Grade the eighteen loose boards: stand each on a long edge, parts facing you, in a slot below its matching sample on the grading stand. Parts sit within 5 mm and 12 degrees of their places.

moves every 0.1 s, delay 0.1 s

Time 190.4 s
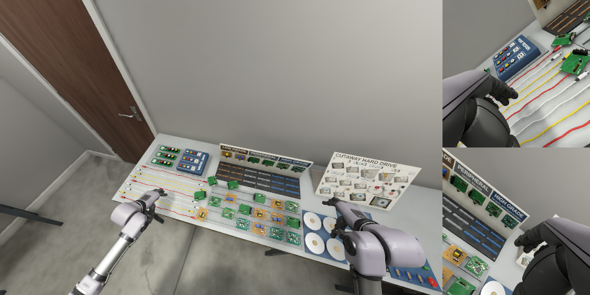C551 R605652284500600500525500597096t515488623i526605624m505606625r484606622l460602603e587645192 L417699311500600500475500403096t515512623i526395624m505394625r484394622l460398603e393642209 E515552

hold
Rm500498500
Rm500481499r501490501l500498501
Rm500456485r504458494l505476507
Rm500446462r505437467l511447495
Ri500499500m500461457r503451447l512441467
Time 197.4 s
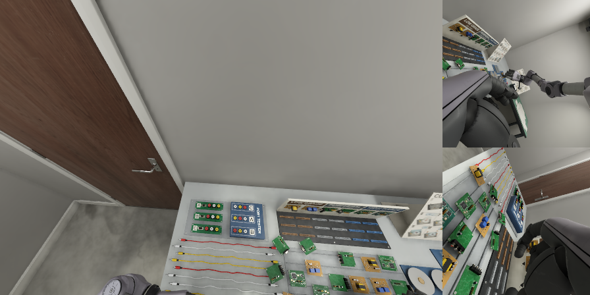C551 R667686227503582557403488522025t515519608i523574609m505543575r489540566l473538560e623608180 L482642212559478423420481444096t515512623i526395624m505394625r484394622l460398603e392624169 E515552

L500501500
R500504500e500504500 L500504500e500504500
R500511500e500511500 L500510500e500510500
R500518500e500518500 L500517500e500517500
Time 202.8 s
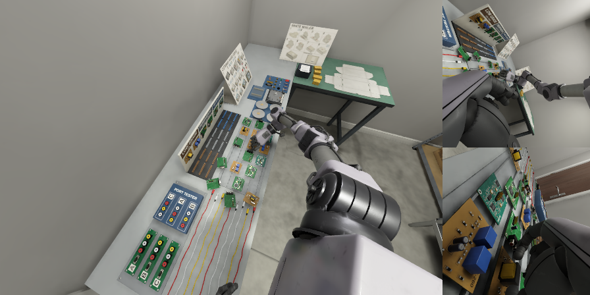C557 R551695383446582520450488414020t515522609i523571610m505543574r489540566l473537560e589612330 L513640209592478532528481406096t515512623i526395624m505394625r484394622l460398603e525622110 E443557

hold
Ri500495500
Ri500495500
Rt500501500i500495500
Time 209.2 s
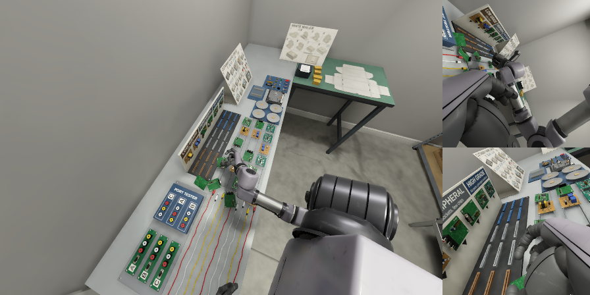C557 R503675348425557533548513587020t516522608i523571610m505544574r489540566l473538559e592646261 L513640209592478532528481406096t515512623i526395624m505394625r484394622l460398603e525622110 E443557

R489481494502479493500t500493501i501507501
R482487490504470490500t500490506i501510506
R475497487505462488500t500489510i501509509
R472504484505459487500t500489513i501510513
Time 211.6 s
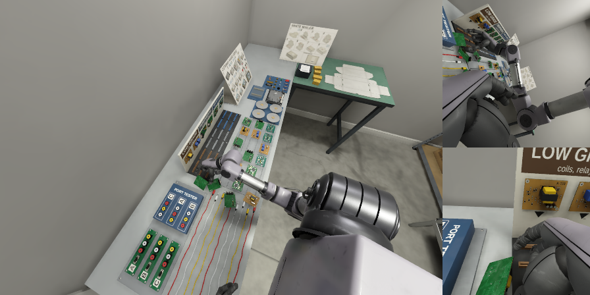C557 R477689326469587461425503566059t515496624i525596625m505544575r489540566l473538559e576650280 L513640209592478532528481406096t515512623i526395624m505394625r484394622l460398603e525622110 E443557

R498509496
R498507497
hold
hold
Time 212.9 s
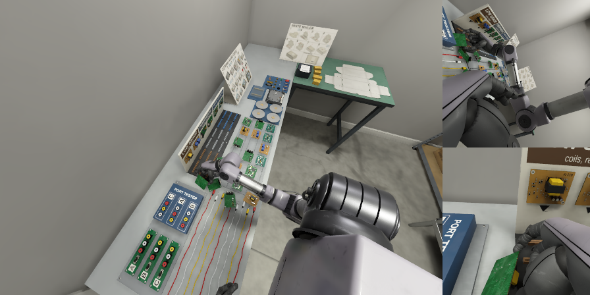C557 R476692325469587461425503566044t515506620i524586620m505544575r489540566l473538559e574650278 L513640209592478532528481406096t515512623i526395624m505394625r484394622l460398603e525622110 E443557

Rt501509500i500491499m500500497r500500497l500500497
Rt501510498i499489496
Rm500500497r500500497
Ri500498499m500500497r500500497l500500498
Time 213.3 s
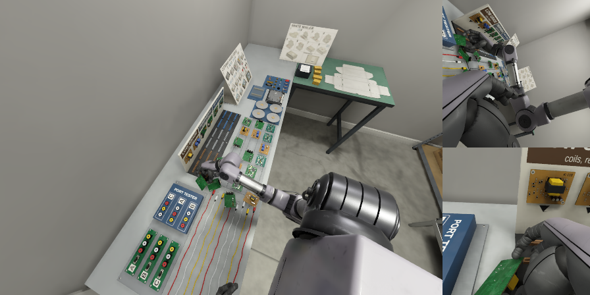C557 R476692325469587461425503566028t516516620i523575619m505544572r489540563l473538557e574650278 L513640209592478532528481406096t515512623i526395624m505394625r484394622l460398603e525622110 E443557

Rm500500497r500500497l500500498
Rm500500497r500500497l500500498
Rm500500497r500501497l500501498
Rm500500497r500501497l500501498
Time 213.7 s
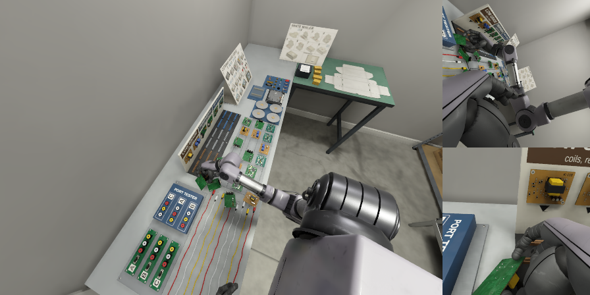C557 R476692325469587461425503566026t516518619i523575618m505544568r489540559l473538554e574650278 L513640209592478532528481406096t515512623i526395624m505394625r484394622l460398603e525622110 E443557

Rm500500497l500501498
R500494500500502498500m500500497r500501498l500501498
R500488499501505496500m500501498
R500484499502508494500m500501498r500502499l500501499
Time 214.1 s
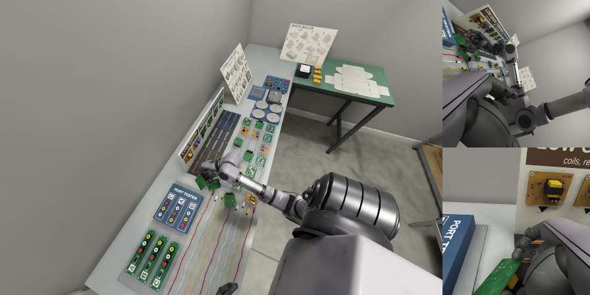C557 R476690325470588462427505568027t516518619i523575618m505544564r488541556l472540551e573651276 L513640209592478532528481406096t515512623i526395624m505394625r484394622l460398603e525622110 E443557

R501482499502510492500
R503481501503512490500
R506482504503513489500t499488502i501508499m500499508r500498507l501498506
R511485508503514489500t499492497i500505494m500499512r500497510l501497509
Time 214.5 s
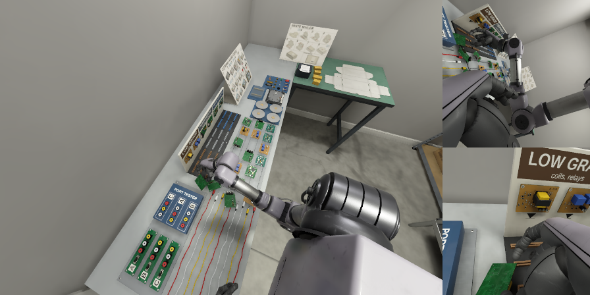C557 R477683325476592470439510579027t516517619i523575618m505545563r488543556l472540551e567653271 L513640209592478532528481406096t515512623i526395624m505394625r484394622l460398603e525622110 E443557

R516489510503513489500t500495495i501502493
R519491512503514488500t500502494i500498494l500500503
R520492514503514488500t500504493i500496496m500500501
R520495514503513489500t500505493i500495498
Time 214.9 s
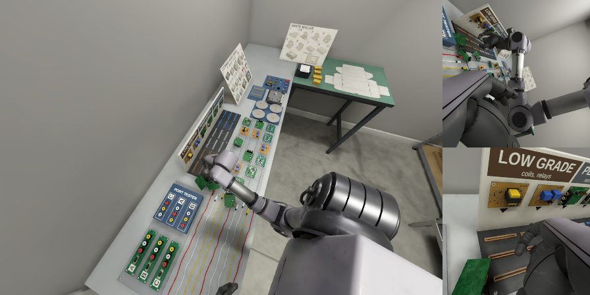C557 R485678330486596478459515590034t515511614i524578611m505544574r489540565l473538560e561653268 L513640209592478532528481406096t515512623i526395624m505394625r484394622l460398603e525622110 E443557

R514498509502507493500t500505495
R505500503501502497500t500505498i499495500
Rt500504500i500495500
Rt500506500i499495500
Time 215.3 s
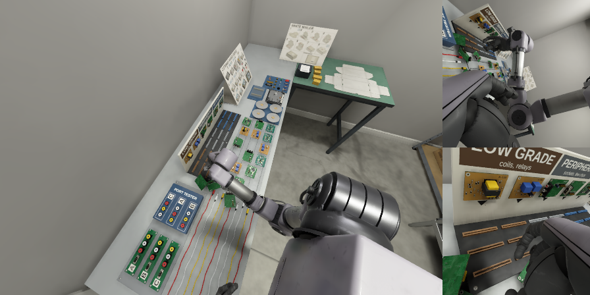C557 R490677333492598481469516594025t515518608i523572609m505544574r489540566l473538560e560653269 L513640209592478532528481406096t515512623i526395624m505394625r484394622l460398603e525622110 E443557

R500500500i500495500
Rt500504500i500495500
Rt500503500i500495500
Rt500502500i500495500
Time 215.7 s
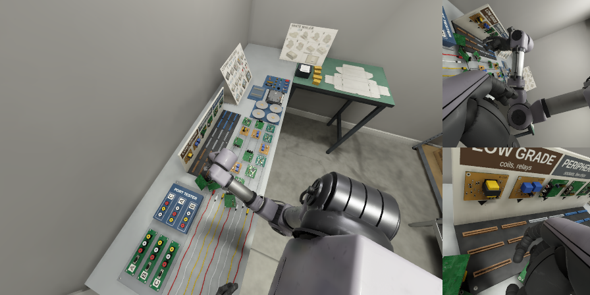C557 R490677333492598481469516594016t515524608i523565609m505544574r489540566l473538560e559653269 L513640209592478532528481406096t515512623i526395624m505394625r484394622l460398603e525622110 E443557

Rt500503500i500495500
Rt500503500i500495500
Rt500504500i500495500
Rt500504500i500495500
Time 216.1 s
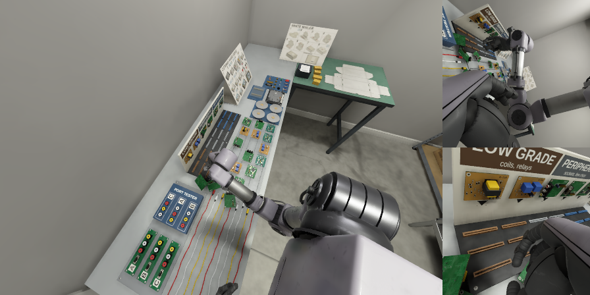C557 R490677333492598481469516594008t516528609i522558609m505544574r489540566l473538560e559653269 L513640209592478532528481406096t515512623i526395624m505394625r484394622l460398603e525622110 E443557

Rt500504500i500495500
Rt500504500i500495500
Rt500505500i500495500
Rt500505500
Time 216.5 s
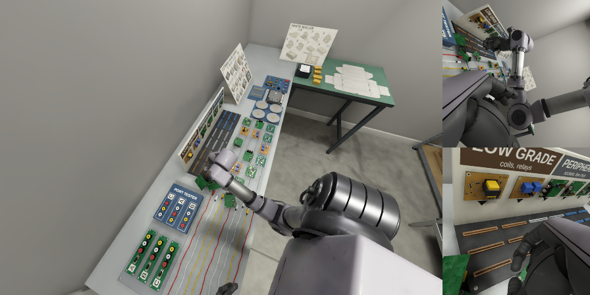C557 R490677333492598481469516594001t516532609i521552610m505544574r489540566l473538560e559653269 L513640209592478532528481406096t515512623i526395624m505394625r484394622l460398603e525622110 E443557

Rt500505500
R506496504500502498500t500499500i501508500
R517487512501507494500t500495500i501512500
R530483521502511490500t500491500i501514500
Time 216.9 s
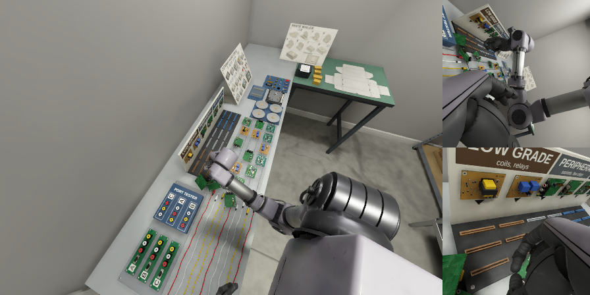C557 R492676335494598482472516595000t516535609i522555609m505544574r489540566l473538560e560653270 L513640209592478532528481406096t515512623i526395624m505394625r484394622l460398603e525622110 E443557

R540490528501513487500t500489501i501512500
R547498533501514486500t500490501i501509500
R551502535502514486500
R549504534502513487500t500498499
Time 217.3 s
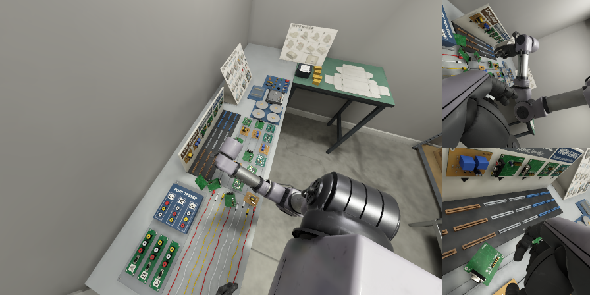C557 R514673349511598484498517599020t516522610i523570609m505544574r489540566l473538560e573648289 L513640209592478532529481406096t515512623i526395624m505394625r484394622l460398603e525622110 E443557

R548505533502512487500i500501500
R549506534502512487500t500500499
R549506534502512488500
R550507534502513488500
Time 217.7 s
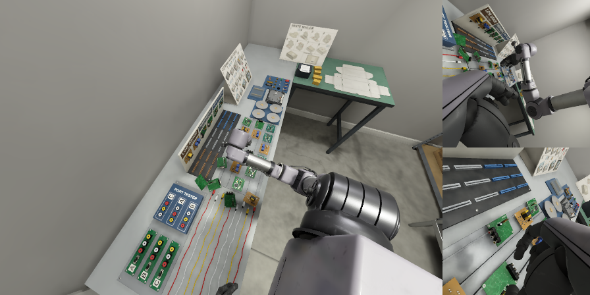C557 R533675362525595483517513598020t516522608i523571610m505544574r489540566l473538560e584640301 L513640209592478532529481406096t515512623i526395624m505394625r484394622l460398603e525622110 E443557

R549508534502513487500
R549509534502513487500
R548509534502513487500
R549510534502513487500
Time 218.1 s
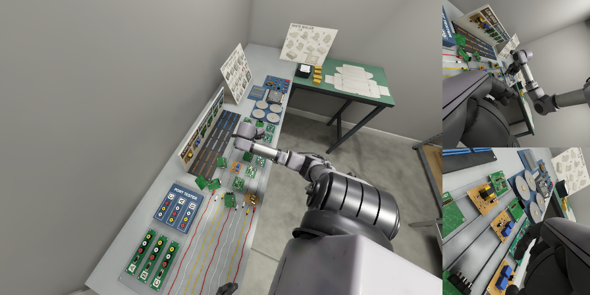C557 R555678377538590479538506592020t516522608i523571610m505544574r489540566l473538560e591630311 L513640209592478532529481406096t515512623i526395624m505394625r484394622l460398603e525622110 E443557

R548511534502513486500
R546512532502514485500
R538512527503515485500
R526510518502512487500
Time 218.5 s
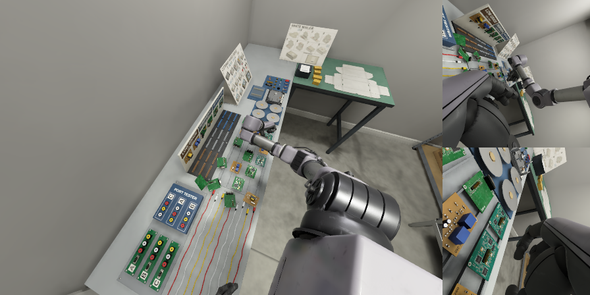C557 R577682392551581471557494582020t516522608i523571610m505544574r489540566l473538560e584629316 L513640209592478532529481406096t515512623i526395624m505394625r484394622l460398603e525622110 E443557

R510506507501505493500
R501503501
hold
R499501500
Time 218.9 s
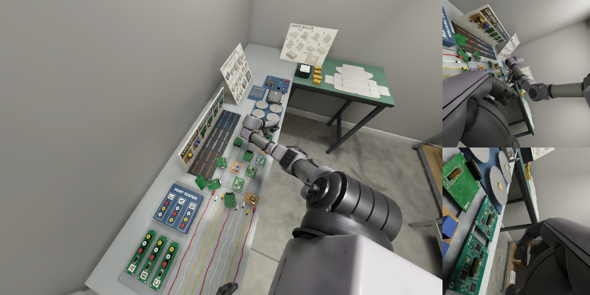C557 R582684395555577468563487577020t516522608i523571610m505544574r489540566l473538560e574631319 L513640209592478532528481406096t515512623i526395624m505394625r484394622l460398603e525622110 E443557

hold
B502499504
B509497517
B517495535
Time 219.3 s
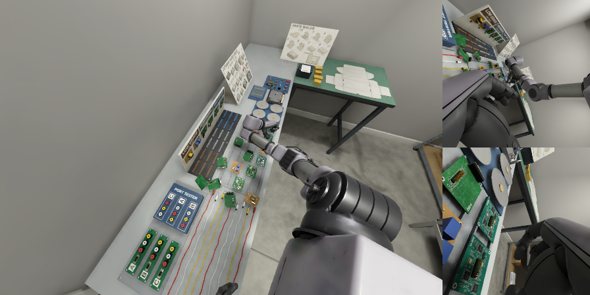C557 R582684395556577468562487577020t516522608i523571610m505544574r489540566l473538560e574631318 L513640209592478532528481406096t515512623i526395624m505394625r484394622l460398603e525622110 E443557

B524494548
B526494551
B523494545
B514496528
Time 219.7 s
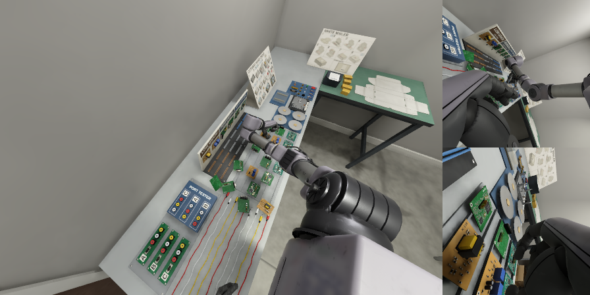C557 R581684395555577468562487577020t516522608i523571610m505544574r489540566l473538560e576631317 L513640209592478532529481406096t515512623i526395624m505394625r484394622l460398603e524622109 E443557

hold
hold
hold
R500500500500500500500
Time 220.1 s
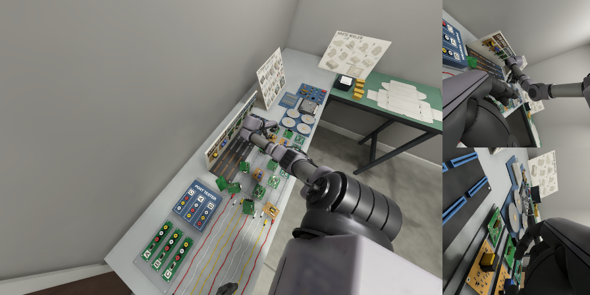C557 R582684395556577468562487577020t516522608i523571610m505544574r489540566l473538560e573631319 L513640209592478532528481406096t515512623i526395624m505394625r484394622l460398603e525622111 E443557

R499499501
R500500500
hold
hold
R506508507
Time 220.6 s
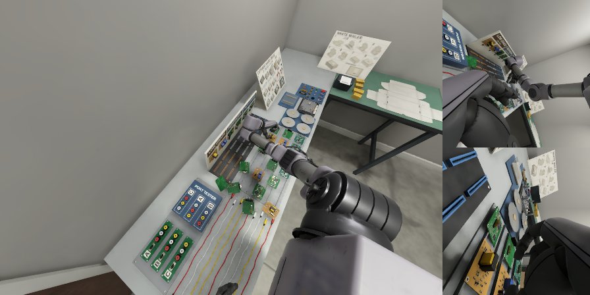C557 R582684395556577468562487577020t516522608i523571610m505544574r489540566l473538560e574631319 L513640209592478532528481406096t515512623i526395624m505394625r484394622l460398603e525622110 E443557

R512516512
R509518509
R504519505
R501516501
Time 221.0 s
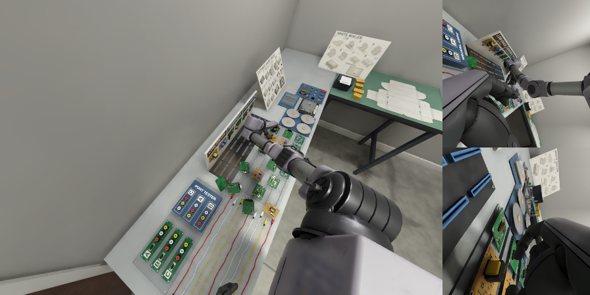C557 R585690398556576467563487577020t516522608i523571610m505544574r489540566l473538560e568631320 L513640209592478532528481406096t515512623i526395624m505394625r484394622l460398603e525622110 E443557

R500511500
R500506500
hold
hold
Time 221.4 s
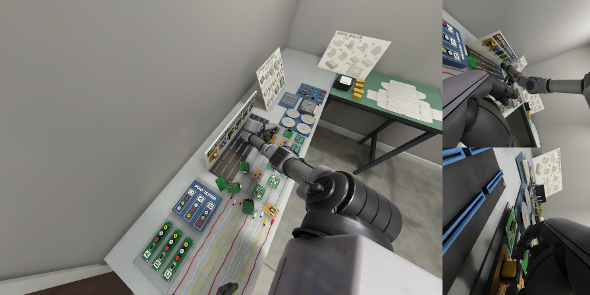C557 R585695399556576468563487577020t516522608i523571610m505544574r489540566l473538560e564632321 L513640209592478532528481406096t515512623i526395624m505394625r484394622l460398603e525622110 E443557

hold
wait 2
Rt500504500i500497500
Rt500505500i500495500
hold
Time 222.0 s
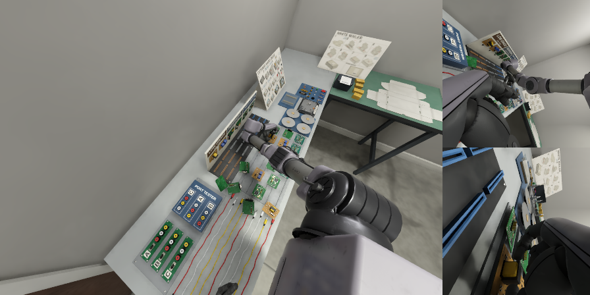C557 R585695398556577468562487577018t516524608i523569610m505544574r489540566l473538560e564632321 L513640209592478532528481406096t515512623i526395624m505394625r484394622l460398603e525622110 E443557

Ri500495500
Ri500495500
Rt500501500i500499500
Rt500500499i500498499
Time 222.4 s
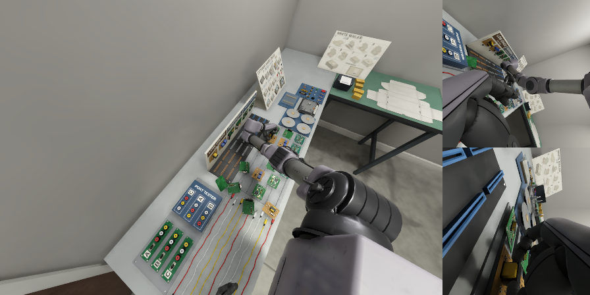C557 R585695399556577468562487577013t516526609i522564610m505544574r489540566l473538560e564632321 L513640209592478532528481406096t515512623i526395624m505394625r484394622l460398603e525622110 E443557

Rt501504498i500496497m500500497r500501498l500500498
Rt501506497i500493496r500500497
Rm500500497r500500497l500500497
Rt500508498i499492498m500500497r500500497
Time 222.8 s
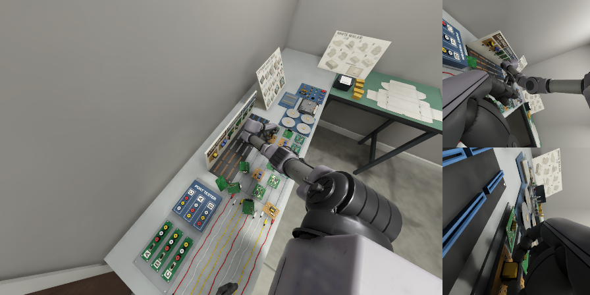C557 R585695398556577468562487577011t516527607i522563608m505544572r489540563l473538558e564632321 L513640209592478532528481406096t515512623i526395624m505394625r484394622l460398603e525622110 E443557

Rm500500497r500500497l500500498
Rt501508498m500500497r500500497l500500498
Rm500500497r500501497l500500498
hold
R500498500m500500497r500501498l500501498
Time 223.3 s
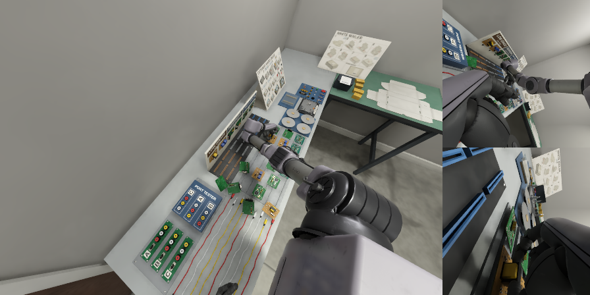C557 R585695399556577468562487577011t515527608i522563610m505544567r488541559l473538555e564632321 L513640209592478532528481406096t515512623i526395624m505394625r484394622l460398603e525622110 E443557

R500494500
R497489498502500502500i499492496m500500497r500501498l500501498
R493487494504500506500
R485485487507500510500
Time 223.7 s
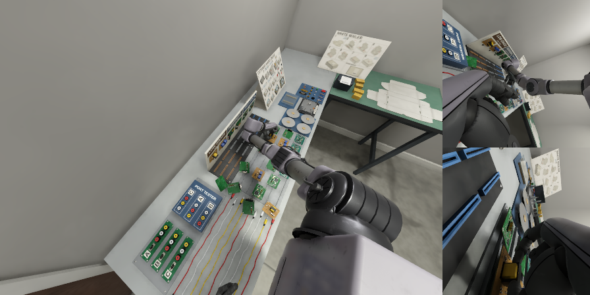C557 R585692398555578469563487577011t515527608i522563610m505544564r488542557l473539552e567632320 L513640209592478532528481406096t515512623i526395624m505394625r484394622l460398603e525622110 E443557

R474484479510499515500m500501499r500501500l500501499
R469486476510499516500
R481493485505500509500
R493497495
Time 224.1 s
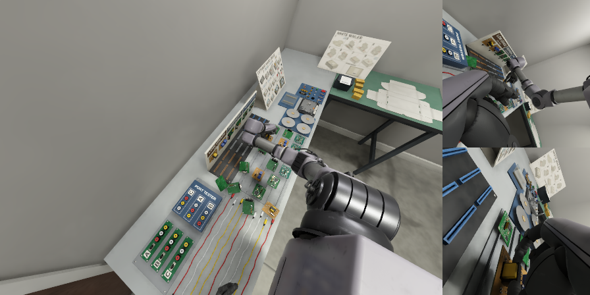C557 R574686391539590481564488576011t515527608i522563610m505545562r488543556l472540551e586630315 L513640209592478532528481406096t515512623i526395624m505394625r484394622l460398603e525622110 E443557

hold
hold
hold
hold
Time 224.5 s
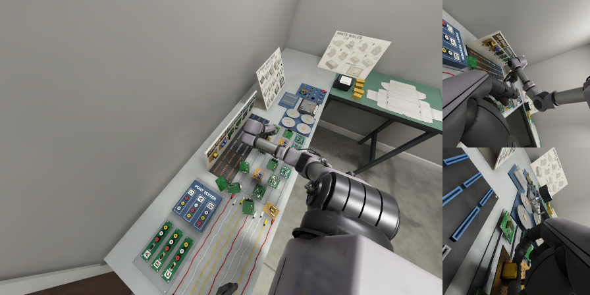C557 R573686389537591482564489576011t515527608i522563610m505545562r488543556l472540551e588629314 L513640209592478532528481406096t515512623i526395624m505394625r484394622l460398603e525622110 E443557

R499495500500500501500
R497490498501500502500
R489486492505500507500
R478483483509500513500
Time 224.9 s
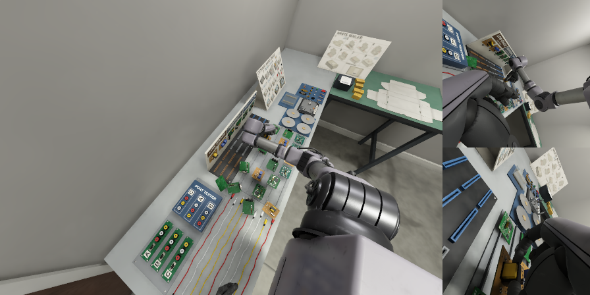C557 R571683389534593484565490576011t515527608i522563610m505545562r488543556l472540551e593626315 L513640209592478532528481406096t515512623i526395624m505394625r484394622l460398603e525622110 E443557

R466486472511500517500
R455490465513500520500
R451494462513500521500
R450497462513500521500
